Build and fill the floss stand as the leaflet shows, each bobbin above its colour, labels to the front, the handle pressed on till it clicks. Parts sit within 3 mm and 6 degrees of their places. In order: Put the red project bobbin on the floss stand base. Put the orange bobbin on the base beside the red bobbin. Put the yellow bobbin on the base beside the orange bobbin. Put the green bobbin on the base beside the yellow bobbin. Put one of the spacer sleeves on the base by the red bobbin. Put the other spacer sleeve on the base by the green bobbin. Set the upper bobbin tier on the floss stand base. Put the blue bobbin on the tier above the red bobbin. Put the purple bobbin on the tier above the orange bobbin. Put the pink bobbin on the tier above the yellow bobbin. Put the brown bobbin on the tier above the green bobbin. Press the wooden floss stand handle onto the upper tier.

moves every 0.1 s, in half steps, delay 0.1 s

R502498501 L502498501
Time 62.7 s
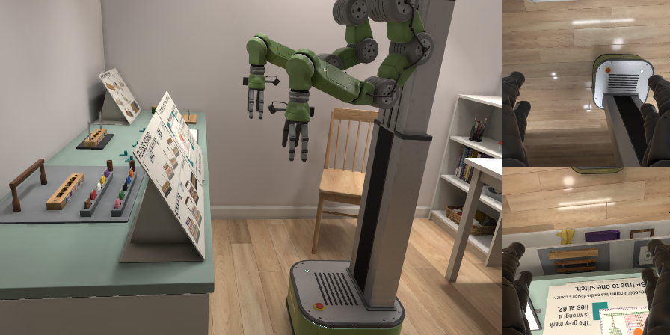C520 R505573624500600500507500400126t518426647i518574647m482574647r482426647e576525649 L536582528500600500493500600126t518574647i518426647m482426647r482574647e604538558

hold
Re498498499 Le496512499
L502500501
hold
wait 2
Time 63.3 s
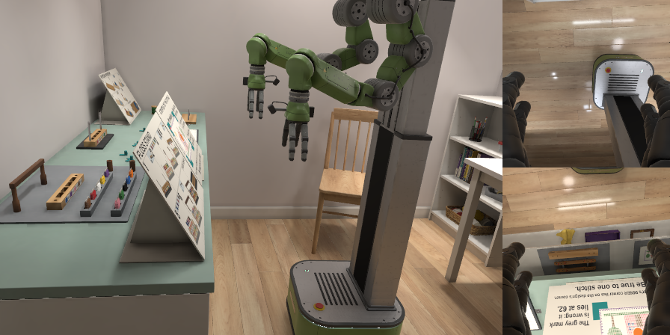C520 R505573624500600500507500400126t518426647i518574647m482574647r482426647e576525649 L536582528500600500493500600126t518574647i518426647m482426647r482574647e604540558

hold
B501498505
B503495512
B505492520
B506489528
B508486536
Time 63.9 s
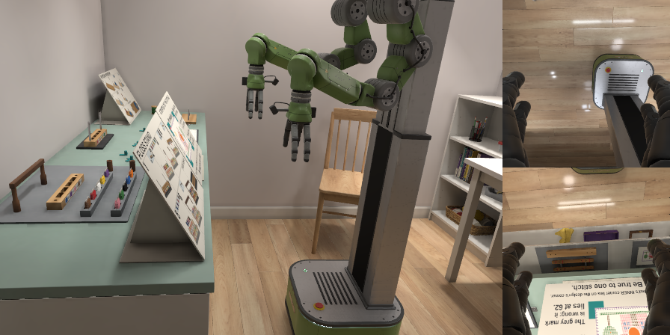C520 R503573621500600500511500401126t518426647i518574647m482574647r482426647e572525650 L538582527500600500488500599126t518574647i518426647m482426647r482574647e605540560

B510483543
B512480550
R501500503 B513478556
B515476562
B516474568
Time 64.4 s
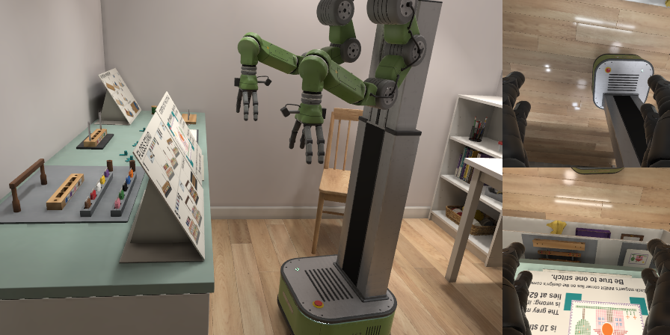C520 R495573610500600500529500404126t518426647i518574647m482574647r482426647e557525650 L547582523500600500471500596126t518574647i518426647m482426647r482574647e606540569

B518472573
B519471576
B520470579
B520469582
B520468583
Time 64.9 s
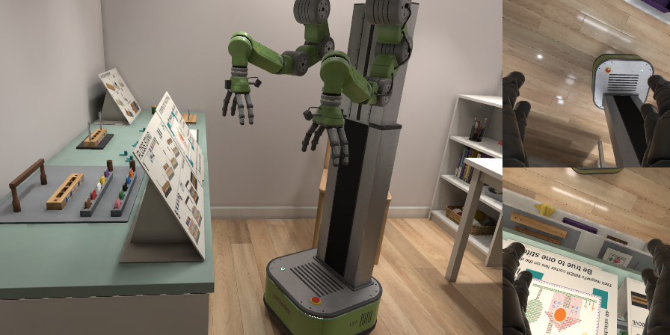C520 R488573589500600500554500416126t518426647i518574647m482574647r482426647e536525645 L561582521500600500445500584126t518574647i518426647m482426647r482574647e606540581

B521468584
B521468584
B521468584
B520469583
B520470580
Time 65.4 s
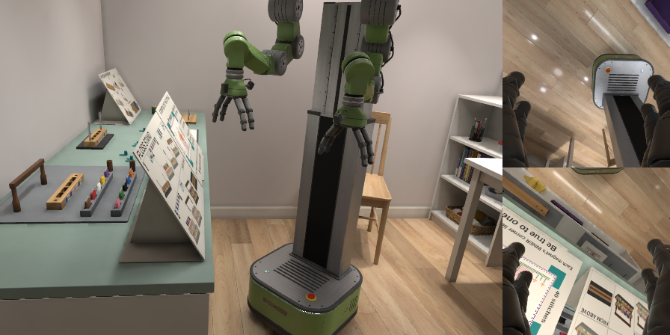C520 R486573565500600500578500437126t518426647i518574647m482574647r482426647e515525633 L577582522500600500422500563126t518574647i518426647m482426647r482574647e601540594

B519471576
B518472573
B516474568
B515475563
B513478557
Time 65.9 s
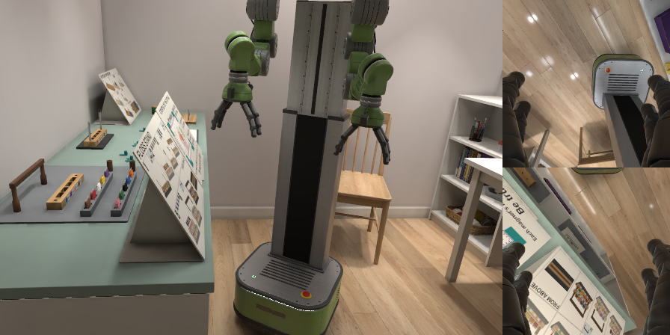C520 R491573544500600500592500461126t518426647i518574647m482574647r482426647e501525618 L591582528500600500408500539126t518574647i518426647m482426647r482574647e595540603

B512480551
B510483544
B509486537
B507489529
B505491521
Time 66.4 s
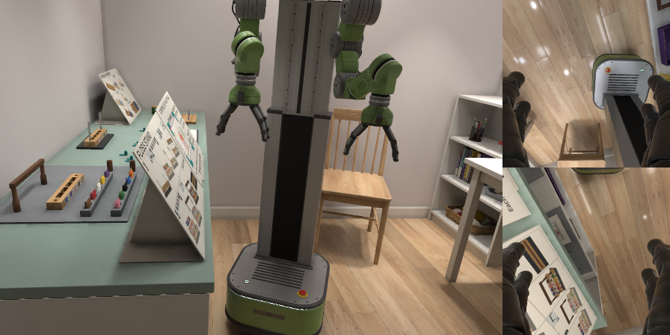C520 R497573532500600500597500477126t518426647i518574647m482574647r482426647e495525607 L598582533500600500403500523126t518574647i518426647m482426647r482574647e590540607

B502494513
hold
B500500502
B501500502
B501499504
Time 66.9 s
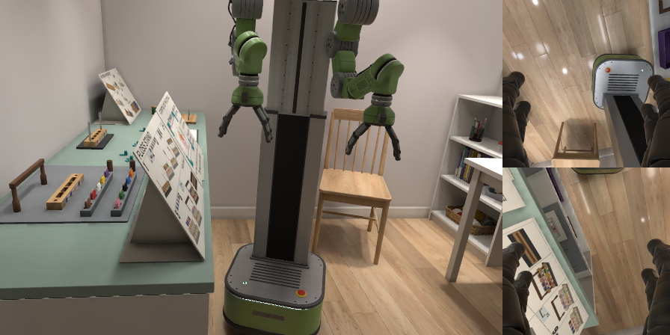C520 R499573530500600500598500480126t518426647i518574647m482574647r482426647e494525606 L599582534500600500402500520126t518574647i518426647m482426647r482574647e589540608

B501498505
B502497507
B502496508
B502496509
B502496511
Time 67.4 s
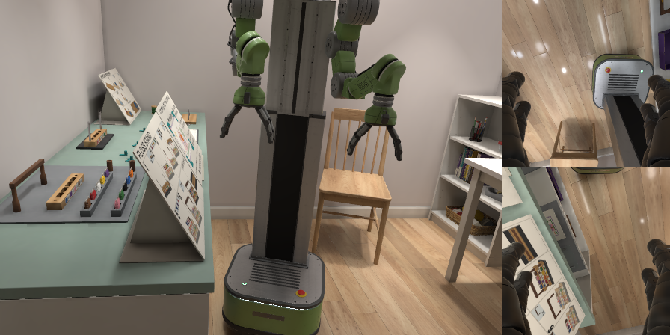C520 R500573528500600500598500482126t518426647i518574647m482574647r482426647e493525604 L600582535500600500402500517126t518574647i518426647m482426647r482574647e588540609

B503495512
B503494513
B503494514
B503494515
B504494516
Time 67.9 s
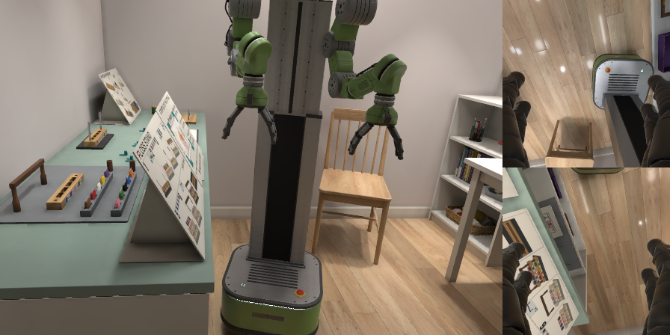C520 R502573526500600500599500487126t518426647i518574647m482574647r482426647e491525600 L602582537500600500401500513126t518574647i518426647m482426647r482574647e586540610

B504494517
B504493517
B504493517
B504493518
B504493518
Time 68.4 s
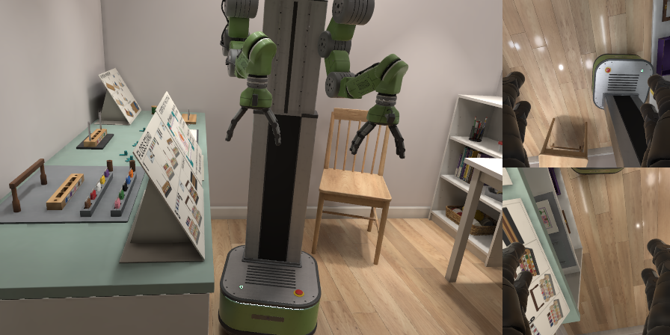C520 R505573522500600500600500493126t518426647i518574647m482574647r482426647e490525595 L604582539500600500400500506126t518574647i518426647m482426647r482574647e584540611

B504493518
B504493518
B504493518
B504493517
B503494516
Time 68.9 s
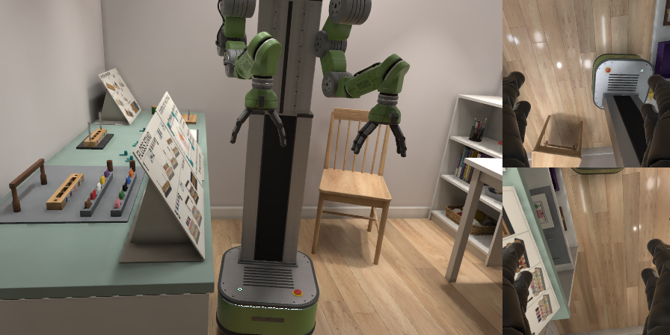C520 R509573518500600500600500500126t518426647i518574647m482574647r482426647e488525590 L607582542500600500400500499126t518574647i518426647m482426647r482574647e581540612

B503494516
B503494515
B503494514
B503495513
B503495512
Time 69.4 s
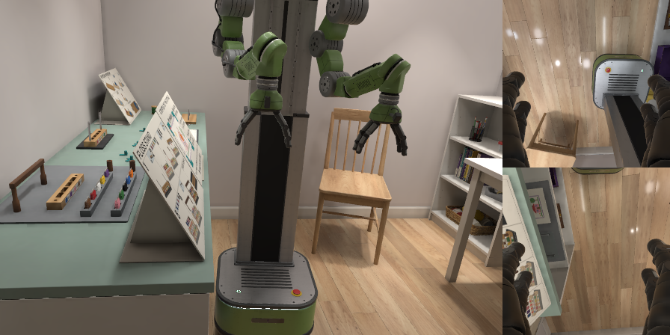C520 R512573515500600500600500506126t518426647i518574647m482574647r482426647e488525586 L608582545500600500400500494126t518574647i518426647m482426647r482574647e579540613

B503496510
B502496509
B502497508
B501497507
B501498505
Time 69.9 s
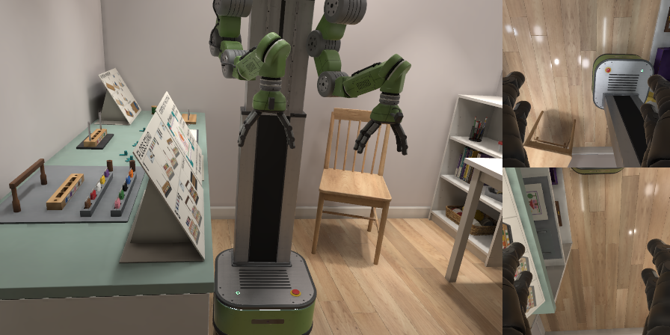C520 R514573513500600500600500509126t518426647i518574647m482574647r482426647e487525584 L609582546500600500400500490126t518574647i518426647m482426647r482574647e577540614

B501499504
hold
hold
hold
hold
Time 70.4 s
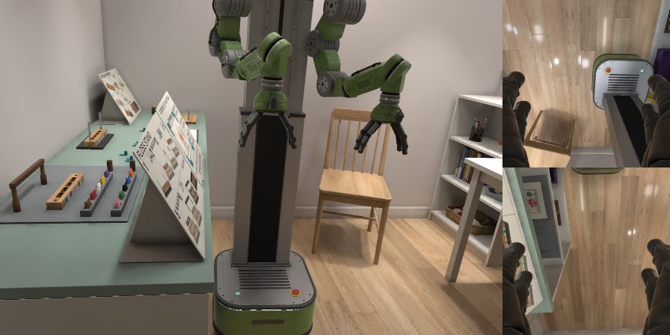C520 R515573513500600500599500510126t518426647i518574647m482574647r482426647e487525583 L610582547500600500401500489126t518574647i518426647m482426647r482574647e577540614

hold
hold
hold
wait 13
E495501
E477505
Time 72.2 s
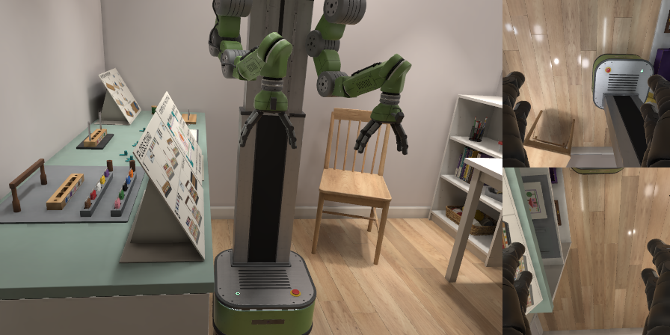C520 R515573513500600500599500510126t518426647i518574647m482574647r482426647e487525583 L610582547500600500401500489126t518574647i518426647m482426647r482574647e577540614

E450510
E418517
E388523
E364529
E347532
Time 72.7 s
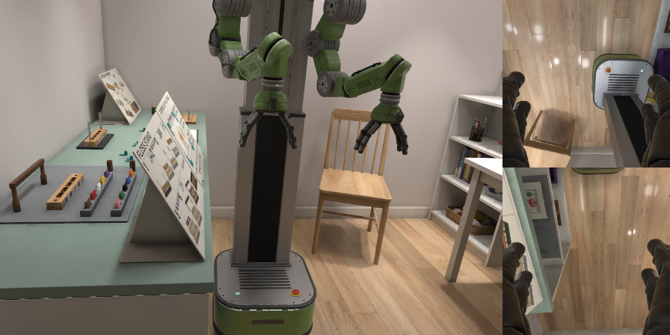C520 R515573513500600500599500510126t518426647i518574647m482574647r482426647e487525583 L610582547500600500401500489126t518574647i518426647m482426647r482574647e577540614

E340533
E342533
E355530
E375526
E404520
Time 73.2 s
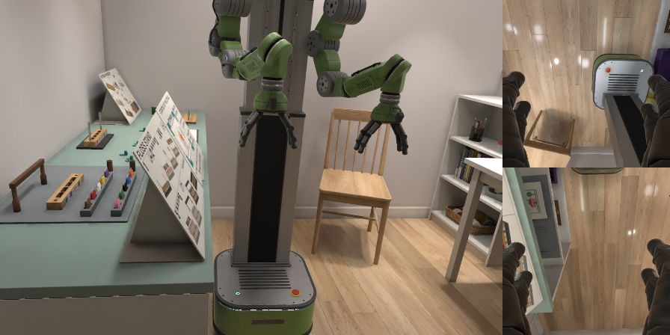C520 R515573513500600500599500510126t518426647i518574647m482574647r482426647e487525583 L610582547500600500401500489126t518574647i518426647m482426647r482574647e577540614

E437513
hold
hold
hold
hold
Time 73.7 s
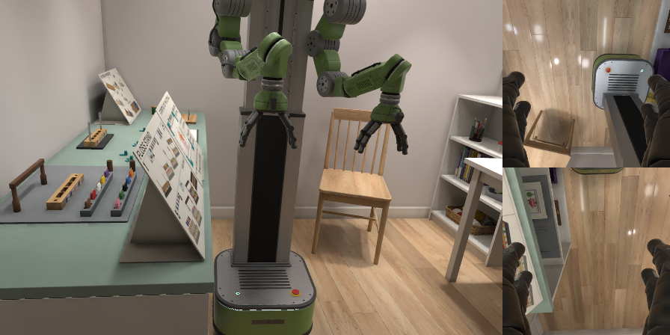C520 R515573513500600500599500510126t518426647i518574647m482574647r482426647e487525583 L610582547500600500401500489126t518574647i518426647m482426647r482574647e577540614

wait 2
R497498501
R491490496t500506500i500494500m500494500r500506500
R483482488t500512500i500489500m500489500r500511500
R471474476i500489500m500489500r500511500
R459468469t500509499i500489499m500489499r500511499e497488472
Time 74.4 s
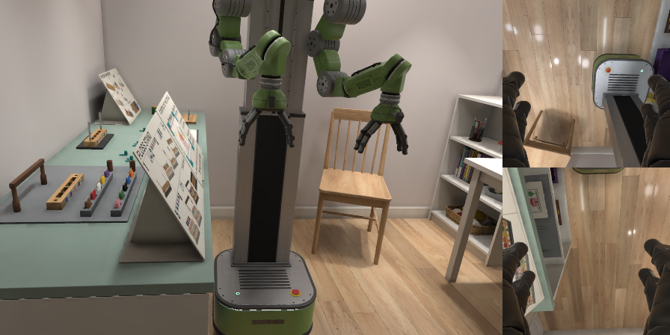C520 R512571511500600500599500510115t518435647i518566647m482566647r482434647e487523581 L610582547500600500401500489126t518574647i518426647m482426647r482574647e577540614

R447464461t500506500i500489500m500489500r500511500e495486467
R435460454500498500500t500506500i500489500m500489500r500511500
R425456451t500506500i500488500m500488500r500512500
R419454451t500506500i500489500m500489500r500511500e483472455
R414456453t500507500i500489500m500489500r500511500e479476453
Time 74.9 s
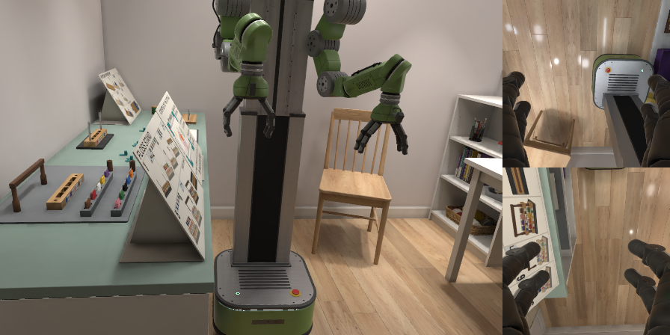C520 R496560498501600501599499511088t518445647i518549647m482549647r482451647e484517570 L610582546500600500401500489126t518574647i518426647m482426647r482574647e577540614

R412458457t500508500i500488500m500488500r500512500e476472456
R410460462499498502500t500509500i500488500m500488500r500512500e473464462 Le500500500
R407462467t500509500i500488500m500488500r500512500
R405464473t500509500i500495500m500495500r500505500
R402466480497498501500t500510500i500495500m500495500r500505500
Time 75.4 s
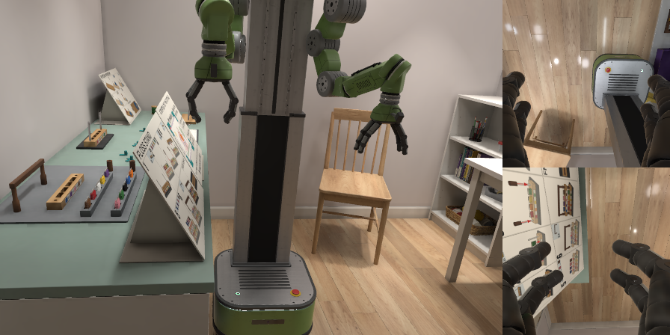C520 R472550487501600501599499512059t518458647i518533647m482533647r482467647e476508560 L609582547500600500401500489126t518574647i518426647m482426647r482574647e577540614

R398470488t500512500i500496500m500496500r500504500
R398476494t500503500i500494499m500494499r500506499
R397482500499498502500t500513497i500477493m500477493r500523493
R396488508t500504500i500499500m500499500r500501500
R396494517t500510498i500490498m500490498r500510498
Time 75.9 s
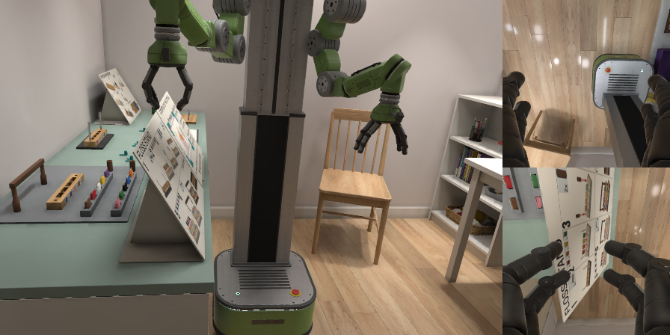C520 R444544484501600500599499514032t518472646i518519644m482519644r482481644e464502555 L609582547500600500401500489126t518574647i518426647m482426647r482574647e577540614

R399502525t500498501i500511503m500511503r500489503
R400510532499498502500
R405520537e460502511 Le501502498
R410530541
R416540546
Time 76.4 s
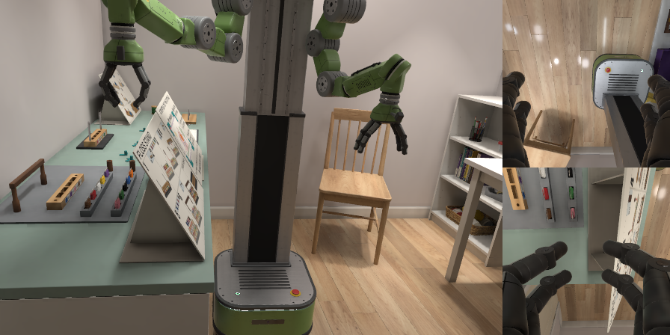C520 R417547491501600500599499515039t518472646i518527646m482527646r482473646e453502557 L609582547500600500401500489126t518574647i518426647m482426647r482574647e577540614

R422552546499498502500
R430564545
R439572543
R449580541
R459588534
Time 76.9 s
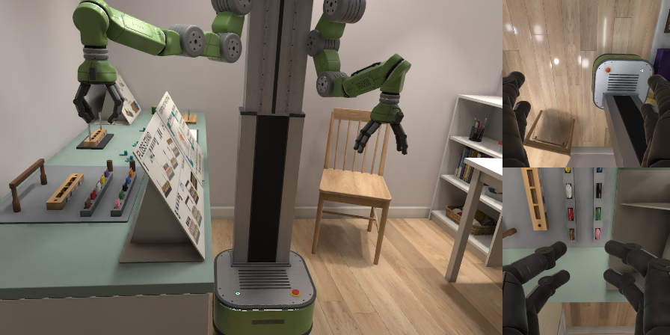C520 R397564503501600500599499516040t518472646i518528646m482528646r482472646e446511562 L609582547500600500401500489126t518574647i518426647m482426647r482574647e577540614

R465594530
R474596524
R481596518
R487588514
R493578510
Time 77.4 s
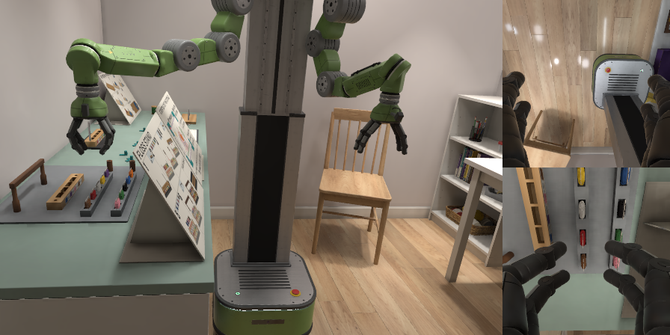C520 R389589509501600501599499516040t518472646i518528646m482528646r482472646e442522564 L609582547500600500401500489126t518574647i518426647m482426647r482574647e577540614

R499566506
R501552503
R502538501
R502526501
R502512501
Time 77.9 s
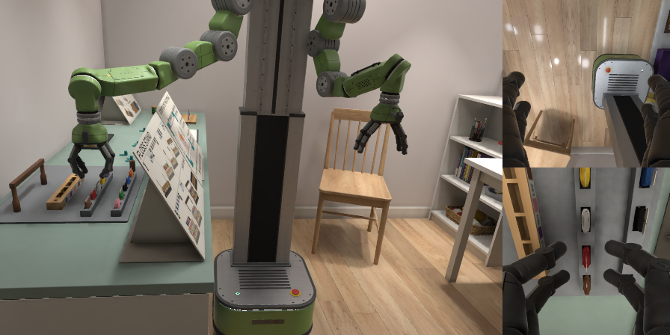C520 R388605510500600500599500516040t518472646i518528646m482528646r482472646e441526563 L609582547500600500401500489126t518574647i518426647m482426647r482574647e577540614

hold
R501498503
hold
hold
hold
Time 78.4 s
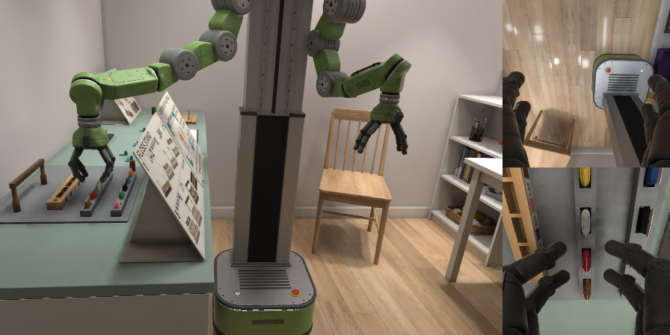C520 R388606510500600500599500516040t518472646i518528646m482528646r482472646e441526563 L609582547500600500401500489126t518574647i518426647m482426647r482574647e577540614

R504496502500498500500
R503494503
hold
hold
hold
R503512499500502500500
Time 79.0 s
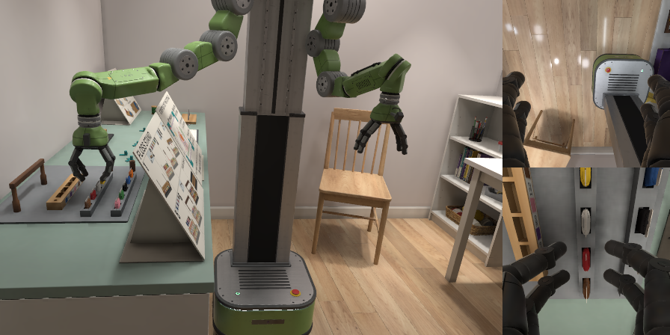C520 R388605510500600500599500517040t518472646i518528646m482528646r482472646e441526563 L609582547500600500401500489126t518574647i518426647m482426647r482574647e577540614

R502526495
R502530495500502500500
R502528496
R503524499
R502520501
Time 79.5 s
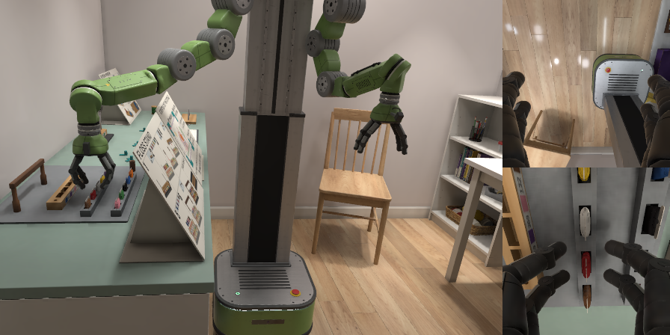C520 R388613509500600501599499515040t518472646i518528646m482528646r482472646e440527561 L609582546500600500401500489126t518574647i518426647m482426647r482574647e577540614

R504518502
R501514503
hold
hold
hold
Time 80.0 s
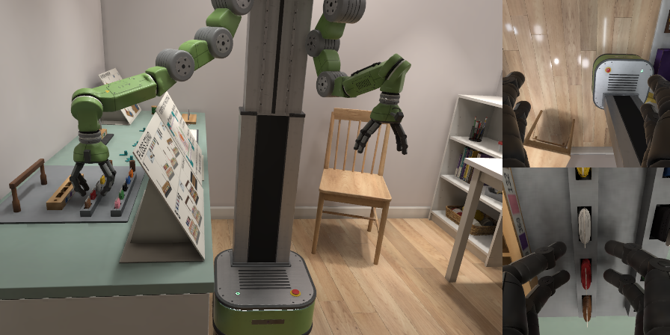C520 R388617509500600500599500515040t518472646i518528646m482528646r482472646e439527560 L609582547500600500401500489126t518574647i518426647m482426647r482574647e577540614

hold
Rm500492502r500508502
Rm500489500r500511500
Rm500488500r500512500
Rm500486497r500514497
Rm500486497r500514497
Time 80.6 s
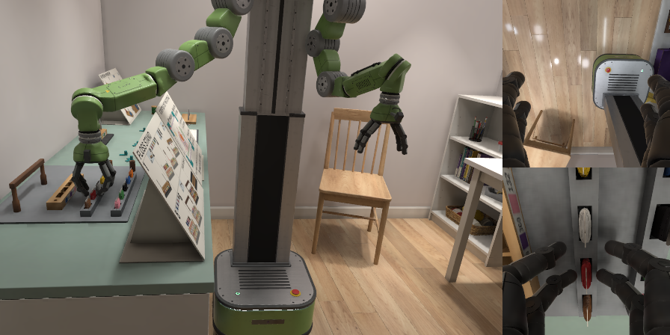C520 R388617509500600500599500515040t518472646i518528646m482516647r482484647e439527560 L609582547500600500401500489126t518574647i518426647m482426647r482574647e577540614

Rm500488497r500512497
Rm500487497r500513497
Rm500486496r500514496
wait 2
R502492501
R502480501
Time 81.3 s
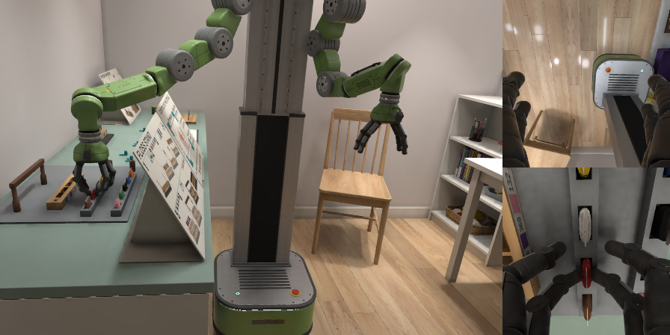C520 R388616509500600500599500515040t518472646i518528646m482512647r482488648e439527560 L609582547500600500401500489126t518574647i518426647m482426647r482574647e577540614

R502466501
R503458503
R503456503
R501460503
R502476501
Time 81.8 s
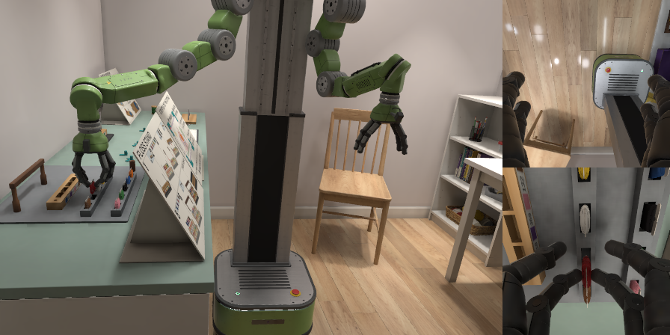C520 R388607509500600500599500515040t518472646i518528646m482512648r482488648e441526562 L609582547500600500401500489126t518574647i518426647m482426647r482574647e577540614

R502490501
hold
hold
R493490515
R485480528
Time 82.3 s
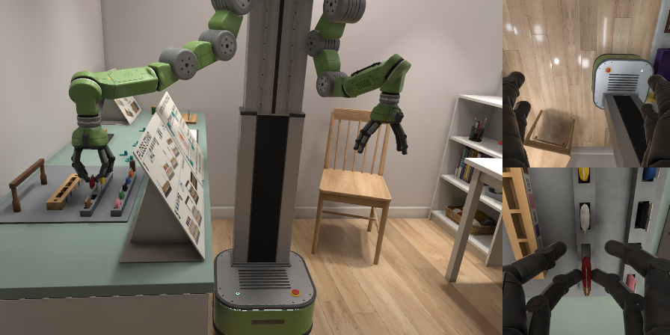C520 R388605509500600500599500516040t518472646i518528646m482512648r482488648e441526563 L609582546500600500401500489126t518574647i518426647m482426647r482574647e577540614

R477472542502500501500
R471472555
R461470568503502499500
R454468578504502500500
R451466585
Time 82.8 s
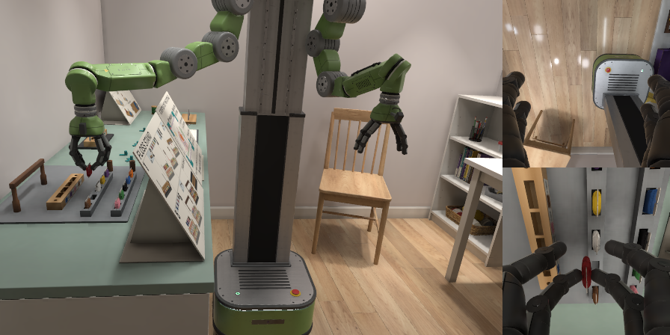C520 R380598522500600501599500515040t518472646i518528646m482512648r482488648e439525570 L609582547500600500401500489126t518574647i518426647m482426647r482574647e577540614

R450466587504500500500
R450468587504502500500
R448468586504502500500
R448470588504502502500
R448470588505500502500
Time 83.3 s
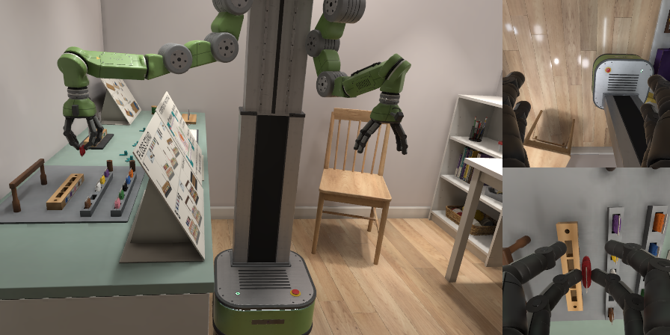C520 R365590545500600504599499514040t518472646i518528646m482512648r482488648e433522579 L609582547500600500401500489126t518574647i518426647m482426647r482574647e577540614

R449470589506500501500
R448470588
R448472588504502500500
R448472588
R449474589504502502500
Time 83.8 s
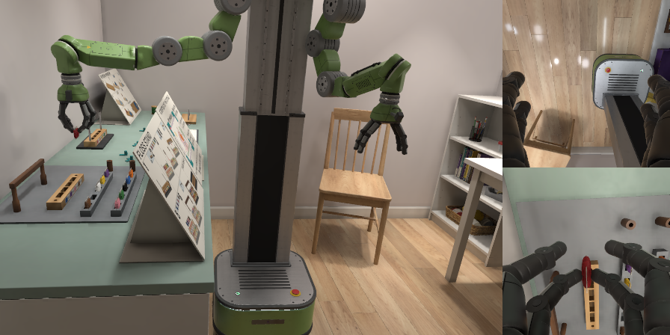C520 R352583567500600508599499513040t518472646i518528646m482512648r482488648e426517585 L609582547500600500401500489126t518574647i518426647m482426647r482574647e577540614

R450476587505502502500
R454478578
R460482570504500502500
R467486560
R474490548e475492517
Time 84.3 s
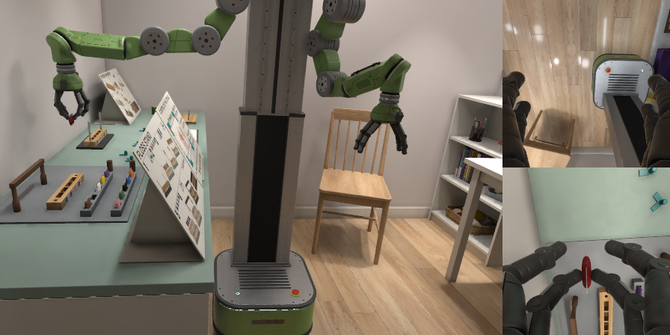C520 R339578588500599511599499512040t518472646i518528646m482512648r482488648e415510592 L609582547500600500401500489126t518574647i518426647m482426647r482574647e577540614

R481496533502500501500
R489502524
R494498513
hold
hold
